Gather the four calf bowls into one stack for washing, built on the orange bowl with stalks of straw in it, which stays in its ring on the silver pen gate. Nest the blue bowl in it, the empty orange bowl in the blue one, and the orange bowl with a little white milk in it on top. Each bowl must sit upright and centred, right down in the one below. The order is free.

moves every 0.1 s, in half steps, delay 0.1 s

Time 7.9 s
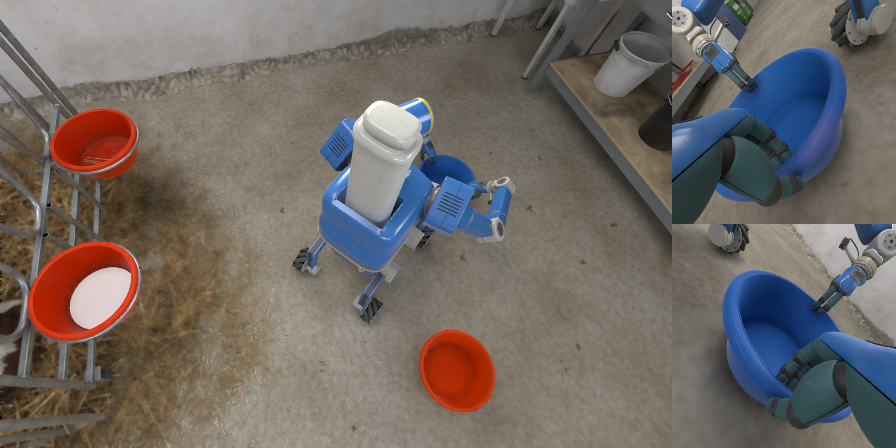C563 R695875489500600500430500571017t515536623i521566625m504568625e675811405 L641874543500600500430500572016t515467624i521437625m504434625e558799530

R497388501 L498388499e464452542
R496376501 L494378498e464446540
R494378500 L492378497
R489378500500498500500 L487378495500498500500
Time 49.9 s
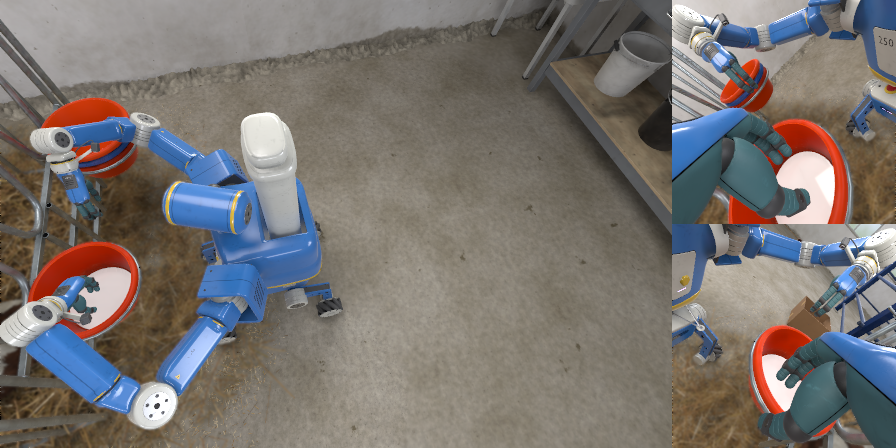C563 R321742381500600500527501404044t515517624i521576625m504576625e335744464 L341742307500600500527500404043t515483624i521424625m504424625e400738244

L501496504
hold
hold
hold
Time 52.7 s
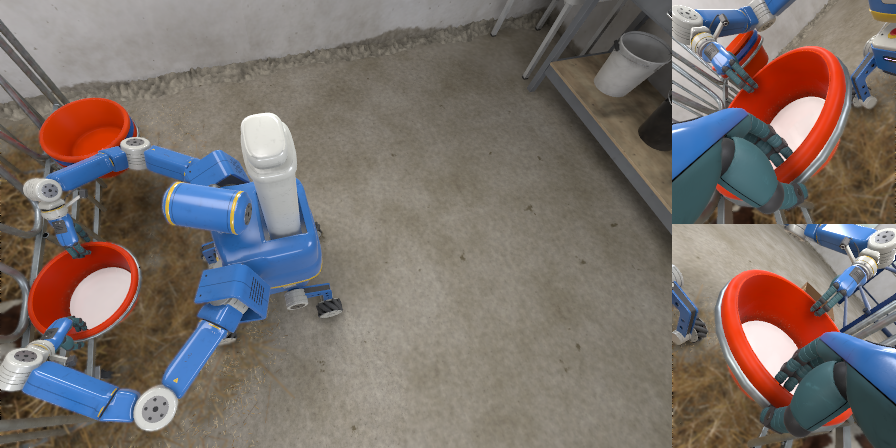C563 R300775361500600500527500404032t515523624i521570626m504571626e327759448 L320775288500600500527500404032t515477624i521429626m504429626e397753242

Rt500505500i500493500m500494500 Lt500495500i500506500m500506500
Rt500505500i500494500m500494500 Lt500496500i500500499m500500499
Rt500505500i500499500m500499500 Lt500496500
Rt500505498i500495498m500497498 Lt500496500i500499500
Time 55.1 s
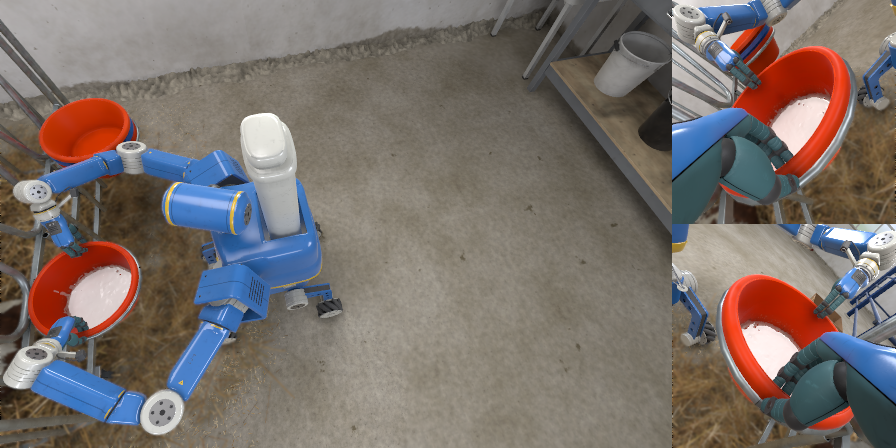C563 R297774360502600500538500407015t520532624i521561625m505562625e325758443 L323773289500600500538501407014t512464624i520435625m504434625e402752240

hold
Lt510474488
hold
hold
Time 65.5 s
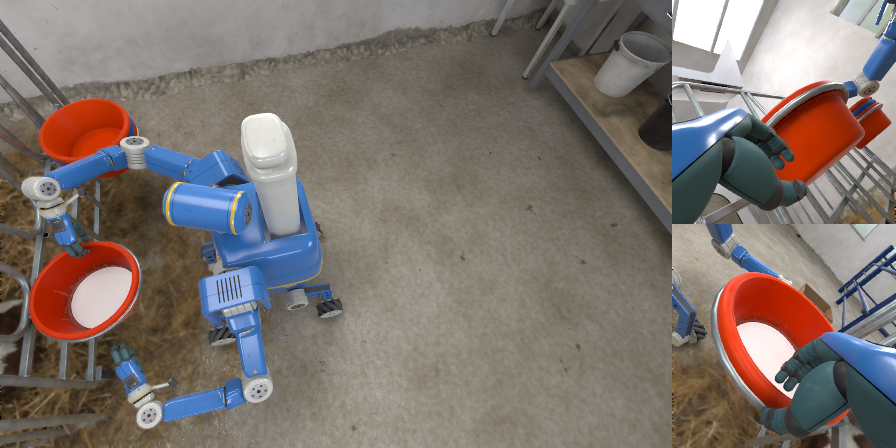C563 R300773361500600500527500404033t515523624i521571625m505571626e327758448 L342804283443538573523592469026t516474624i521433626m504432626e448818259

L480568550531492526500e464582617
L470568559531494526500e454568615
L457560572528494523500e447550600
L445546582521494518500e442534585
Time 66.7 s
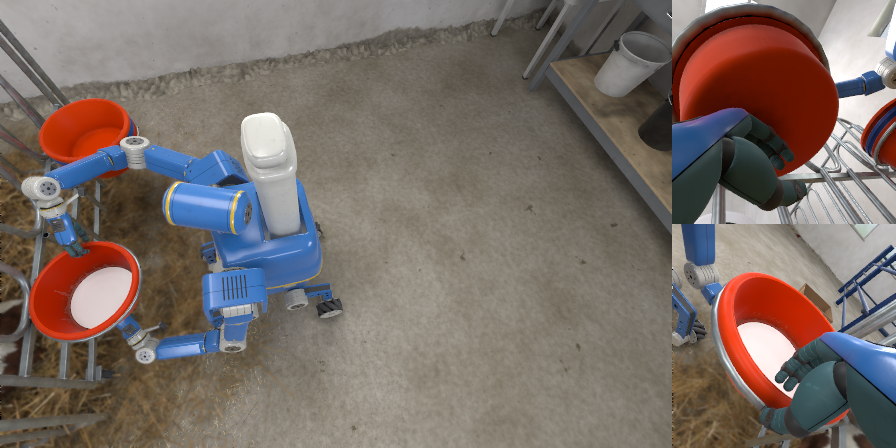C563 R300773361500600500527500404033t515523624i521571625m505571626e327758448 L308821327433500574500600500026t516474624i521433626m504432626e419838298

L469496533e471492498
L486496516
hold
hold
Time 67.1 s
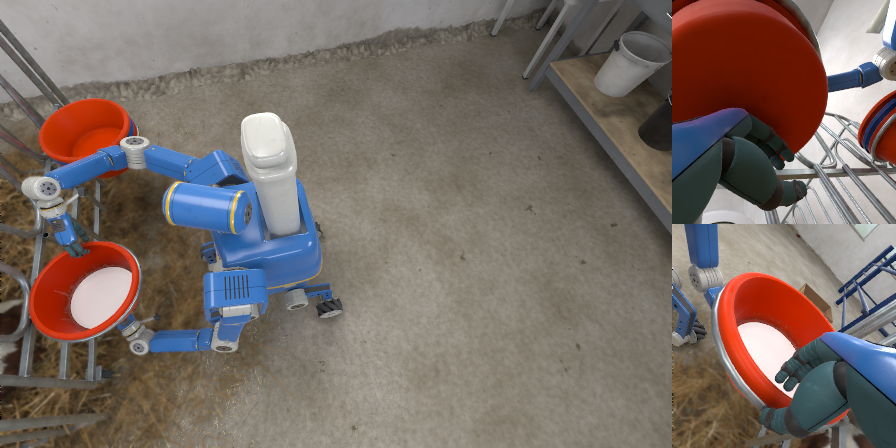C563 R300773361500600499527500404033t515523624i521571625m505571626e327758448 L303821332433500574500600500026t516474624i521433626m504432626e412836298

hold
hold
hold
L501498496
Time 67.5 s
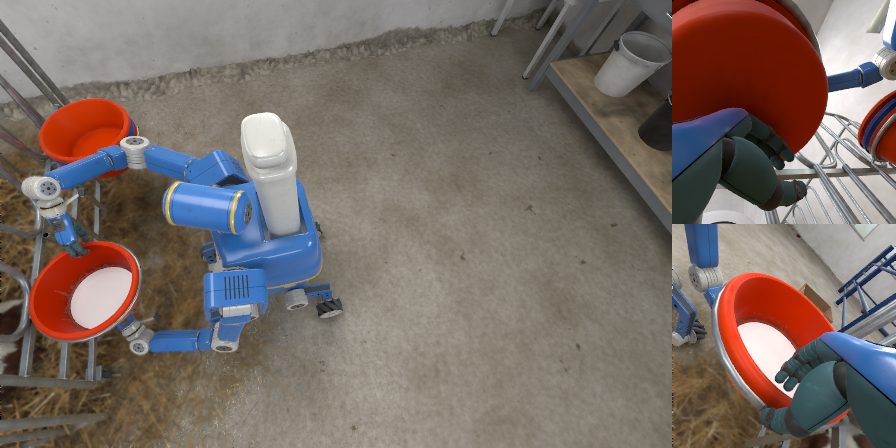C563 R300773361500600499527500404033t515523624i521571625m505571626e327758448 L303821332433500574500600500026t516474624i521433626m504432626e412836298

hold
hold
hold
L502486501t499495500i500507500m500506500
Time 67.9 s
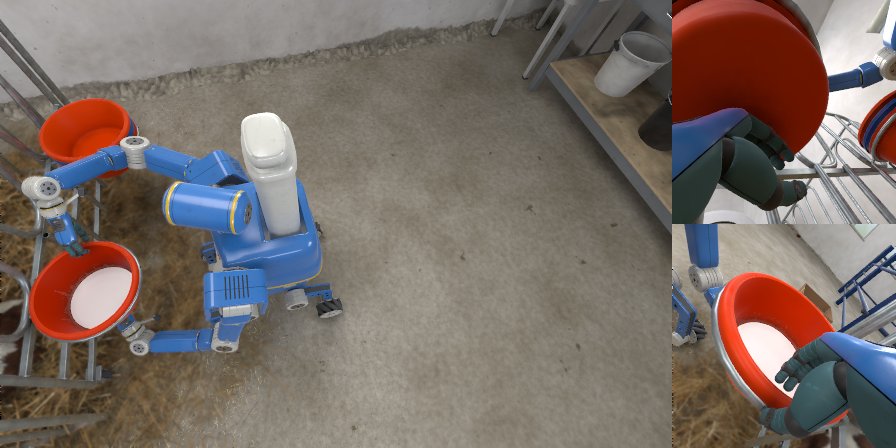C563 R300773361500600499527500404033t515523624i521571625m505571626e327758448 L303821332433500574500600500026t516474624i521433626m504432626e413836298

L502478501
L502474501t499495500i500507500m500506500
L500476500t500495500i500507500m500506500
L500478500t500495500i500507500m500505500
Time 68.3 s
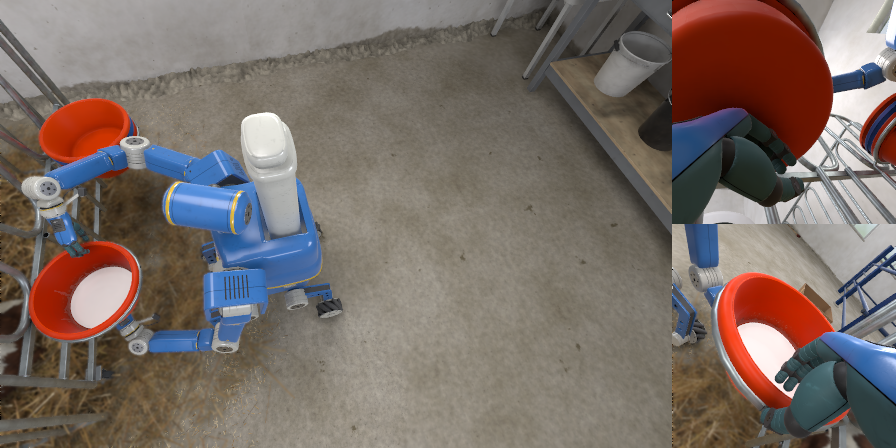C563 R300773361500600500527500404033t515523624i521571625m505571626e327758448 L303818332433500574500600500014t515469625i521440626m504440625e413836298

L500476500t500495500i500508499m500505500
L500480500t500495500i500506499m500505500
L502482501t500495500m500503501
L502482501t500495500m500501501
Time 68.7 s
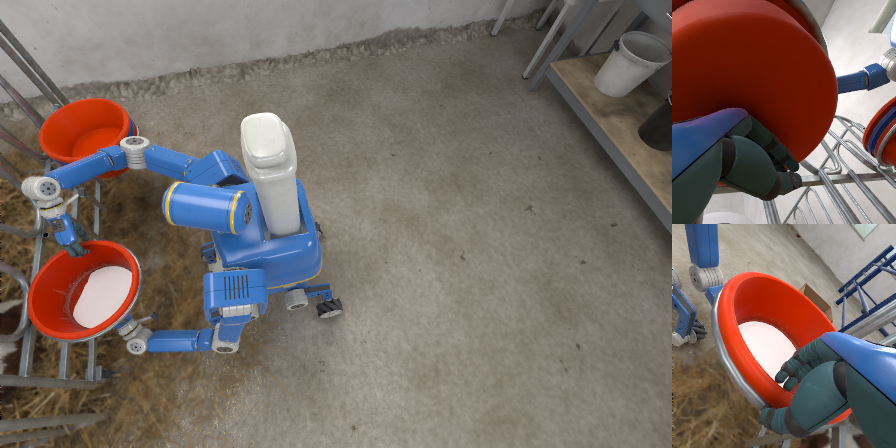C563 R300773361500600500527500404033t515523624i521571625m505571626e327758448 L303815332433500574500600500000t515463625i521448625m504450624e413836297

L502484501t500496500
L502484501t501492497i500506498m500502499
L502486501t502482493i499513495m501505497
Lt502481492i499514494
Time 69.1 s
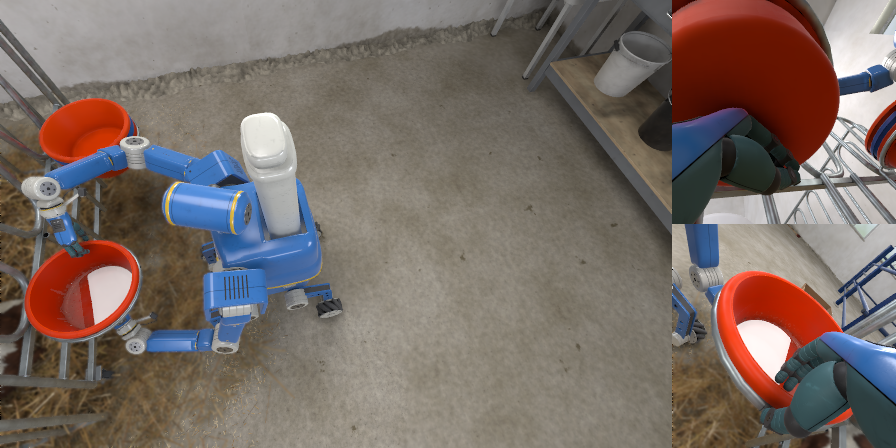C563 R300773361500600500527500404033t515523624i521571625m505571626e327757448 L303813332433499574500600501000t515459624i521449625m504452625e413836297

Lt501489496i499508497m500502499
Lt500498499i499501499m500498501
Lt500499499
hold
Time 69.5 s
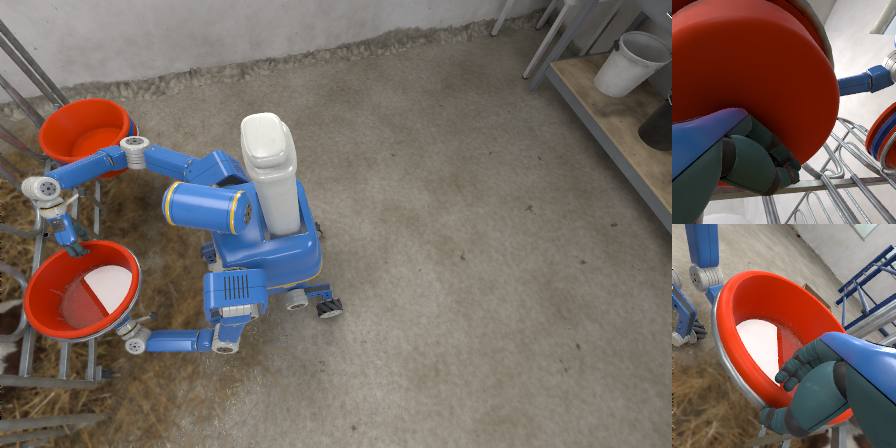C563 R300773361500600500527500404033t515523624i521571625m505571626e327757448 L303812332433499574500600501000t515458624i522449625m504452624e413836297

Lt500498499
hold
Rt500502500i500498500m499497500
R502500501t500505500i500495500m499494500 Lt500501500i500499501m500495501
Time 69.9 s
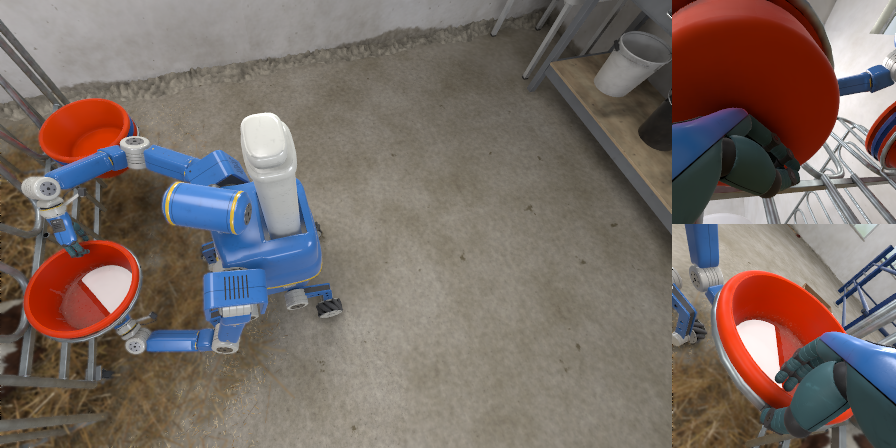C563 R300773361500600500527500404033t515523624i521571625m505571626e327757448 L303812332433499574500600501000t515459624i522449625m504452624e413836297

R503506503 Lt500510500i501489501m499485502
R503506503t500504500i500495500m500494500 L502498501t499518501i500483501m500481502
Rt500504500i500495500m500499499 L502498501t500518500i499482500m500477502
Rt500504500i500495500 L502500501t500511500i499487499m500483500
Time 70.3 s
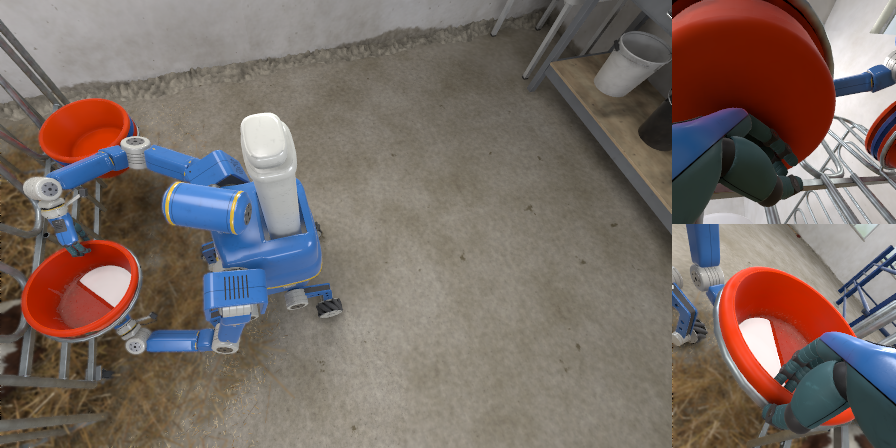C563 R300774361500600499527499404023t515528624i521565625m504566626e327758449 L303813332433500574500600501017t515471624i522437626m504440625e413836297

R502498501t500499500i500495500 Li499494499m500486499
Rt500502499i500499499m500498499 L501500503m501490498
Rt501514496i500492497m501494498 L501500503m501492499
Rt503525491i499485494m501491497 L501504503m501494500
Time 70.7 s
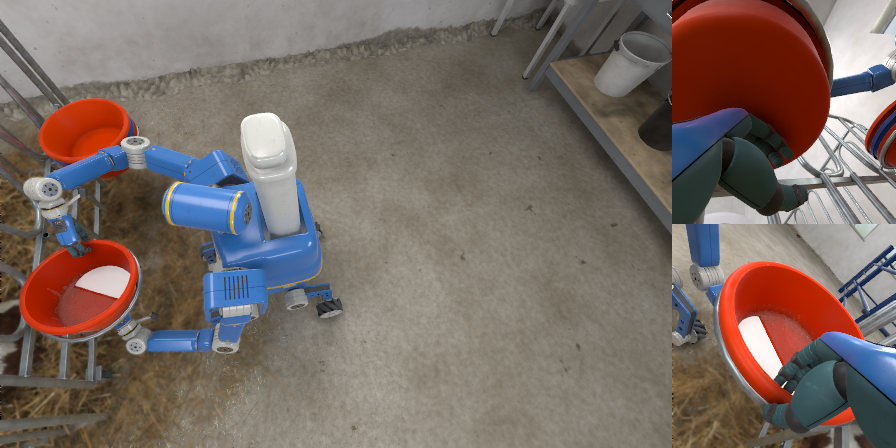C563 R300774361500600499527499404021t515528624i521563625m504566625e327758449 L303814332433499574500600501036t515479624i521428625m504426624e413836297

Rt503529489i499482493m501489496 L501506503e498498493
L500508500m501497501
Rm500488496 L501508498m500498501
L501512498m500499501
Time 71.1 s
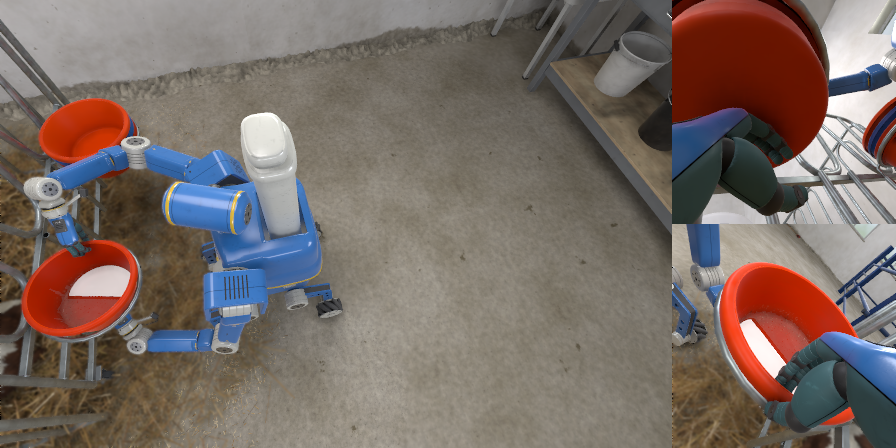C563 R300774361500600499527499404018t515531624i521562625m505566625e327758449 L303816332433500574500600501037t515479624i521428625m505424625e413836297

L501514498m499500501
L506518494
L513520488m500500501
L527522472
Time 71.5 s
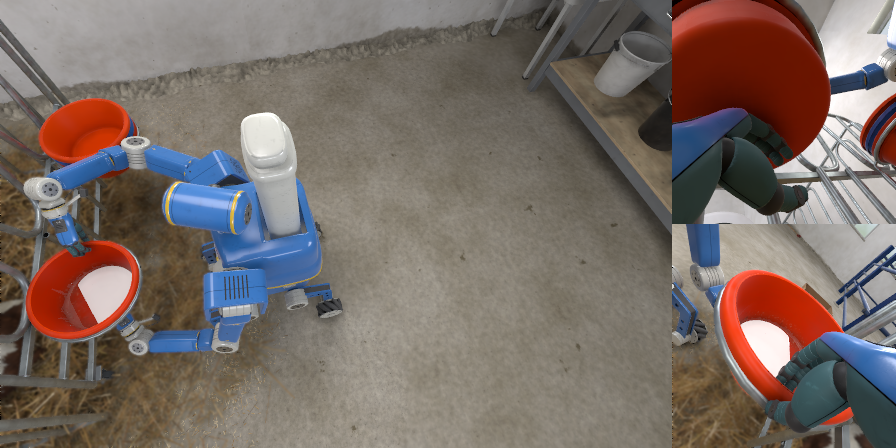C563 R300774361500600500527500404017t514532623i521562625m504565625e327758449 L304819332433500574500600500037t515479624i521428625m504426626e413836298

L543518452m500502500
L560510432
Rt504525491i500482493 L571502419m500502499e560508486
L577500415e561510496
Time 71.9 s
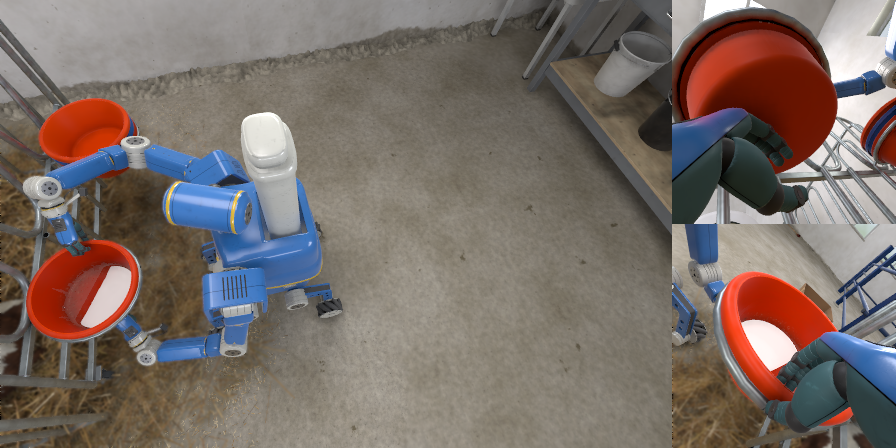C563 R300773361500600500527500404016t515532623i521562625m504565625e327758449 L313822321433500574500600500036t515479624i521428625m504427626e420837295

L580500414e556508505
L578494413496502499500e554502492
L577482411493502495500e556492467
L567466414487504489500e558480438
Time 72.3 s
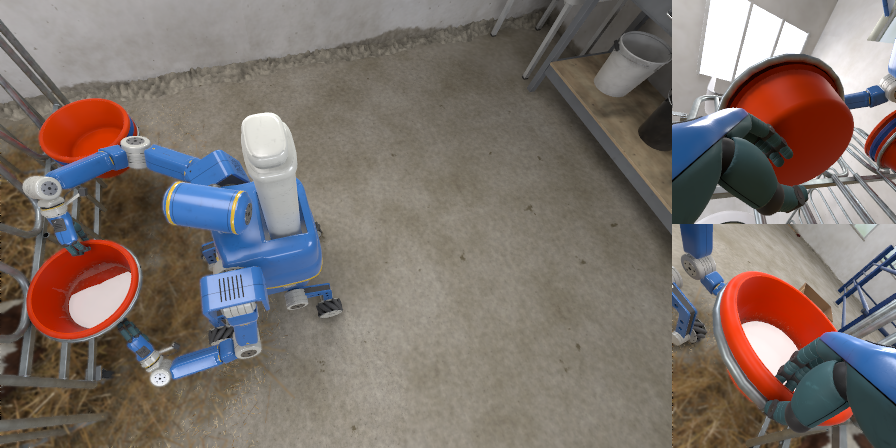C563 R300773361500600500527500404016t515532624i522562625m504565625e327758449 L328822304433502574501600498036t515479624i521428625m504428625e432838294

L559446417479506482500e560466415
L545434429472508477500e549454405
L533426438468508476500e538444399
L519424452470508477500e524436403
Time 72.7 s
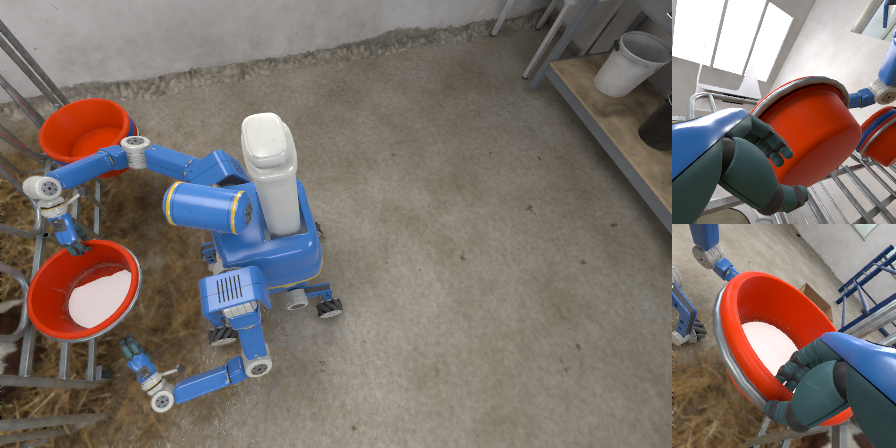C563 R300773361500600500527500404016t515532624i522562625m504565625e327758449 L340812288438522575514597482036t515479624i521428625m504428625e444832279

L512424460470508477500
L506424466468508476500
L502424471466508477500
L495424477467508480500
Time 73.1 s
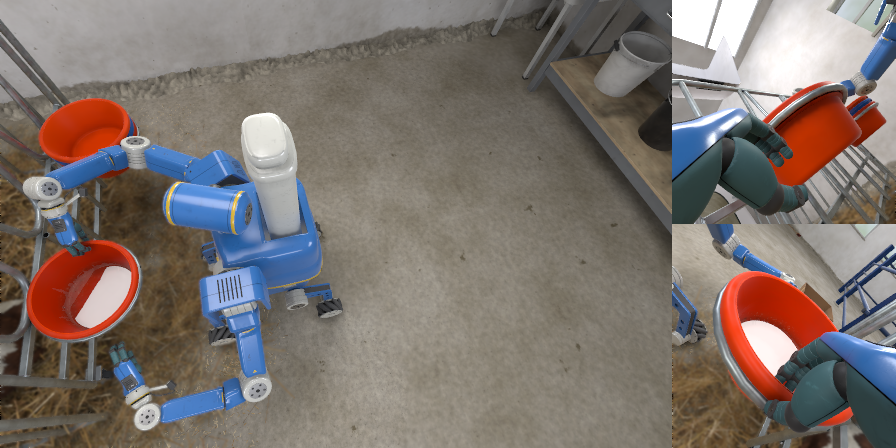C563 R300773361500600500527500404016t516532624i522562625m505565625e327758449 L342799280448548571528588461036t515479624i521428625m504428625e447819260

L490422480467510480500e472402424
L486424485467510480500e463396431
Rt504526490i498482493 L483424489465510479500e454392439
L480424491465510479500e447394451
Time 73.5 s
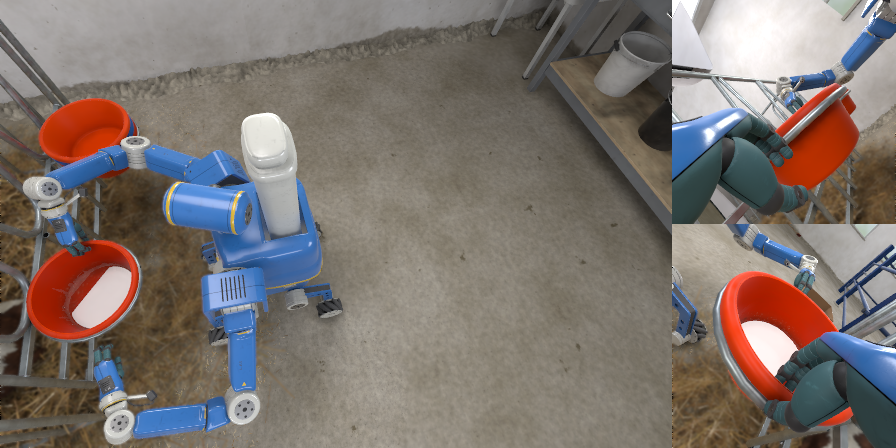C563 R300773361500600500527500404016t516532624i522562625m505565625e327758449 L341785276461570560536572440036t515479624i521428625m504428625e442799244

L480426491465510479500e441396462
L479428494466510481500e439402474
L477432500466510481500
L471442509466512483500
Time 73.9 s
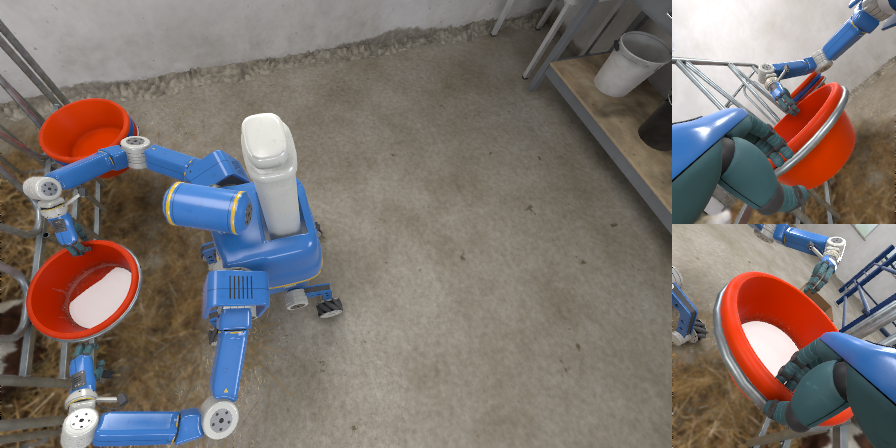C563 R300773361500600500527500404016t516532624i521562625m505565625e327758449 L337772274476587544540550423036t515479624i521428625m504428625e430779236

L467450520464512483500
L461462533464514483500
L455472543465514485500e401444522
L453482549466514488500e405452528
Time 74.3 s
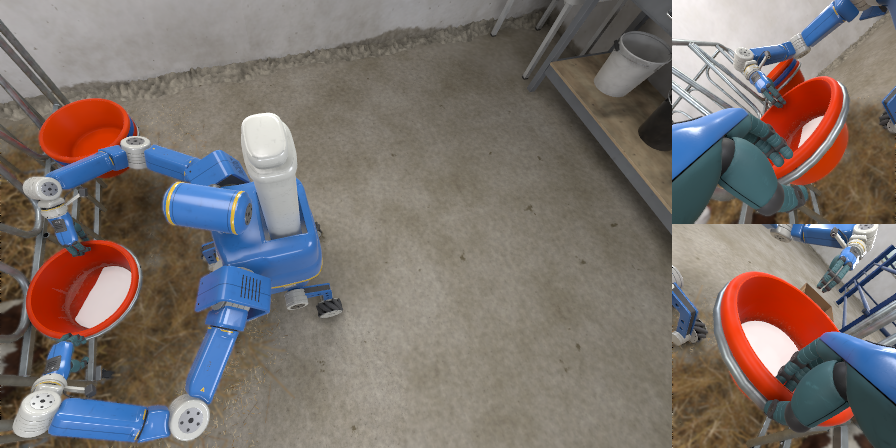C563 R300774361500600500527500404016t516532624i521562625m505565625e327758449 L331764277490597523537525410036t515479624i521428625m504428625e414765237

L456490552470514489500e413462530
L462494548476512491500
L469496540481510495500
L483496524486506497500
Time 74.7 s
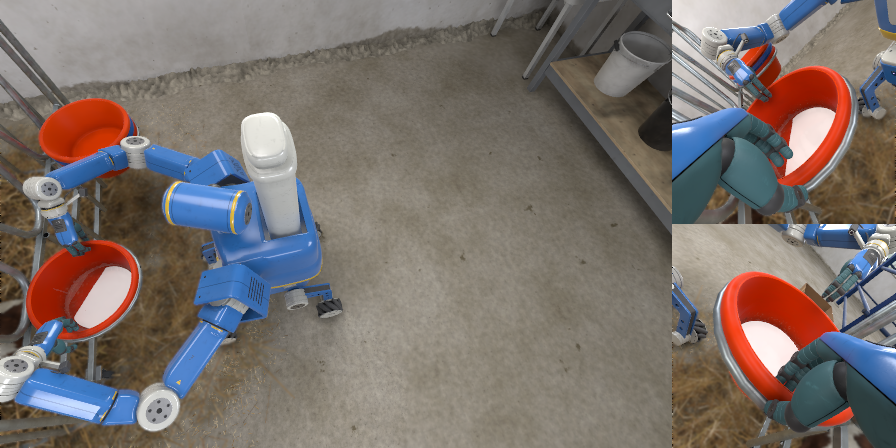C563 R300774361500600500527500404016t516532624i521562625m505565625e327758449 L322762286499600504530504405036t515479624i521428625m504428625e396757243

L494498511
L499498502
hold
hold
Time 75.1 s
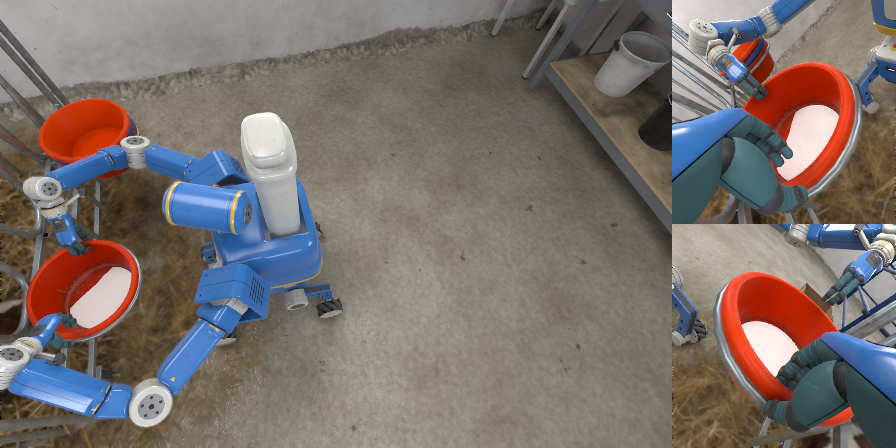C563 R300773361500600500527500404016t516532624i521562625m505565625e327758449 L321762287500600499528499404036t515479624i521428625m504428625e391755245

hold
hold
L499498502
hold
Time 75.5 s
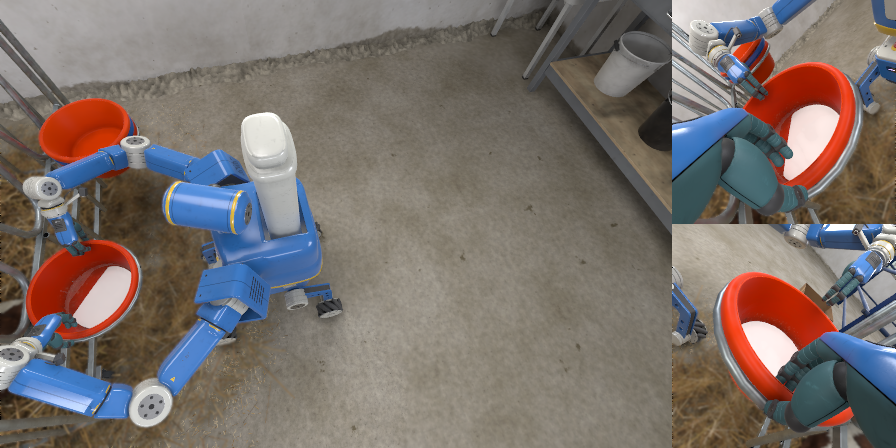C563 R300773361500600500527500404016t516532624i521562625m505565625e327758449 L321762288500600500528500404036t515479624i521428625m504428625e391755245

L501500503
hold
hold
hold
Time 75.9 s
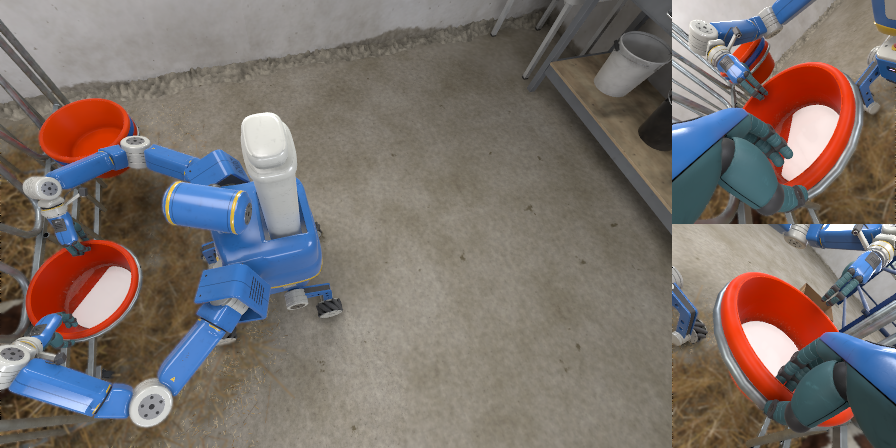C563 R300773361500600500527500404016t516532624i521562625m505565625e327758449 L321763288500600500528500404036t515479624i521428625m504428625e391755245

R502502501 L499518502
L499540502
R500500500 L501550503
L501542503
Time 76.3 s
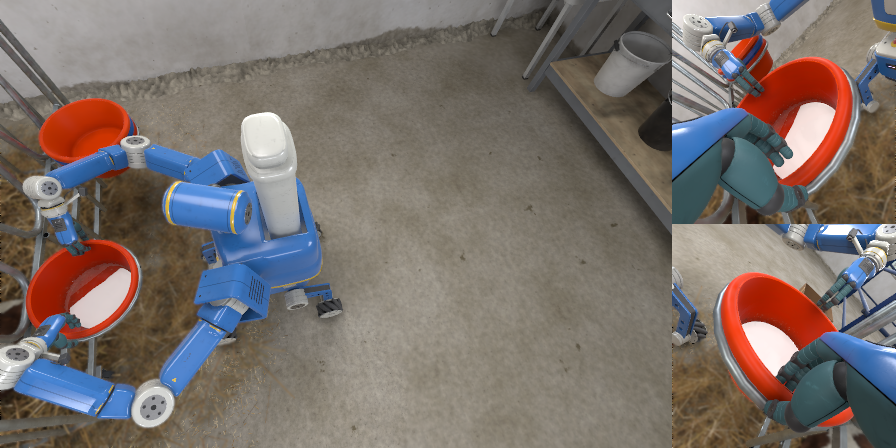C563 R300773362500600500527500404016t516532624i521562625m504565625e327758449 L321768288500600500528500404036t515479624i521428625m504428625e392757245

L501534503
R503500499 L501526503
L501514503
hold
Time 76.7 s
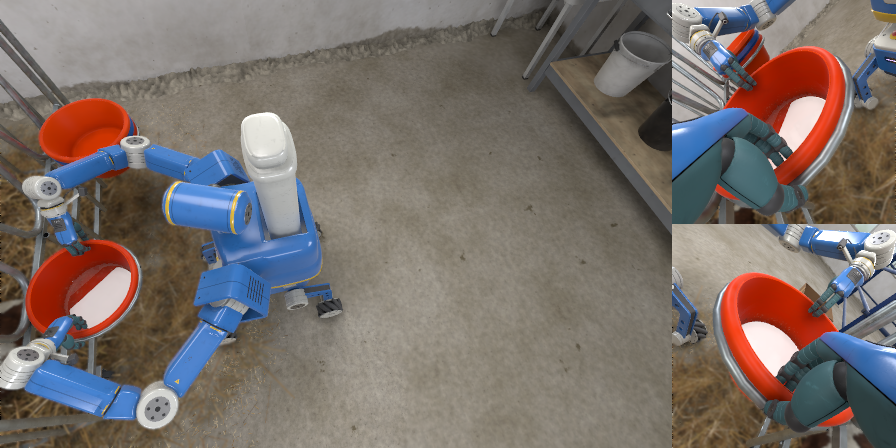C563 R300773361500600500527500404016t516532624i521562625m504565625e327758449 L321775288500600500528500404036t515479624i521428625m504428625e394761244

hold
hold
hold
hold
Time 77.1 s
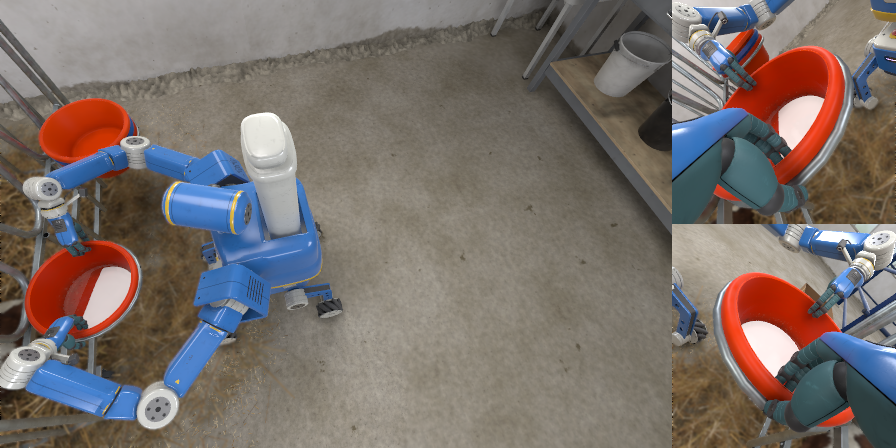C563 R300774361500600500527500404016t516532624i521562625m504565625e327758449 L321775289500600500528500404036t515479624i521428625m504428625e394762244

Lt500496500i500505500m500505500
hold
Lt500496500i500505500m500505500
Lt500496500i500501500m500505500
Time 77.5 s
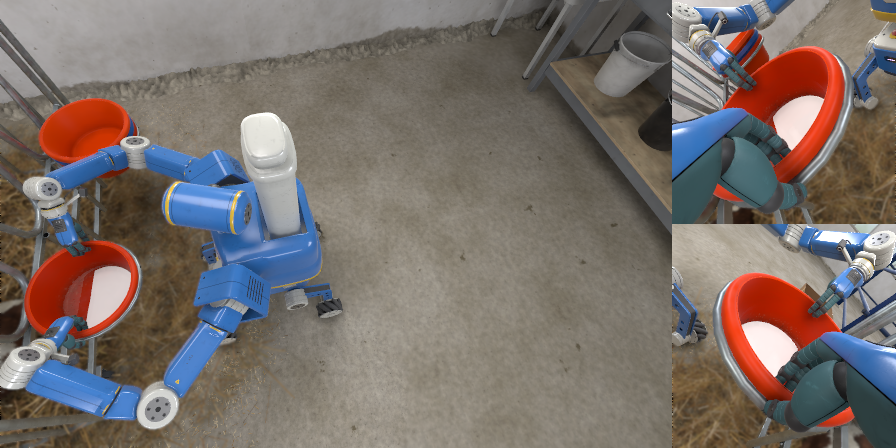C563 R300773361500600500527500404016t516532624i521562625m504565625e327758449 L321775289500600500528500404029t515475624i521432625m504432625e394762244

Li500499500m500505500
Lt500496500m500499500
Lt500496500
Lt500496500
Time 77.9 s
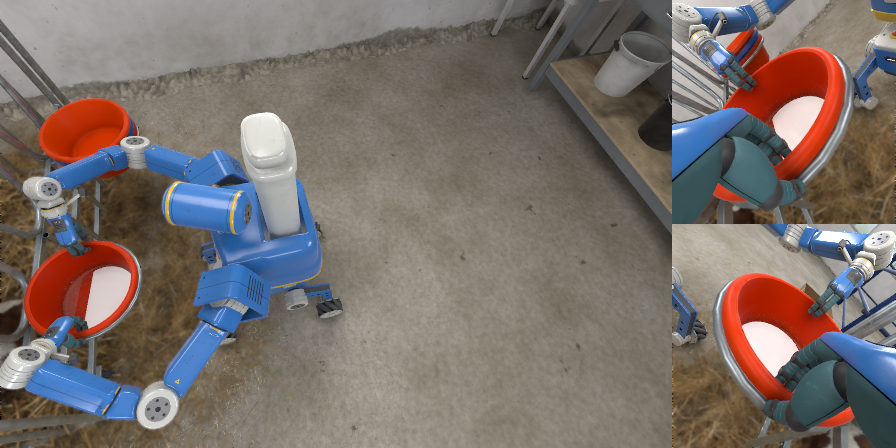C563 R300773361500600500527500404016t516532624i521562625m504565625e327758449 L321775289500600500528500404024t515471624i521431626m504433626e394762244

Lt500496500i500501500
Lt500501500m500501500
Rt504525490i499481492m500489495 Lt501495499i500505499m500503499
hold
